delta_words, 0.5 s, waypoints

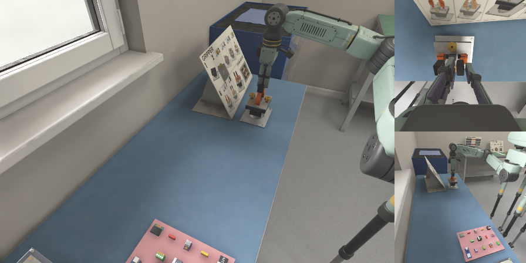R 266 466 842, 0 100 0, 44 0 90, 22. Base. Camera 627, -1 66 75, 100 2 0

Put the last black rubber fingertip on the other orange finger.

R up 19 open 5 B500500500
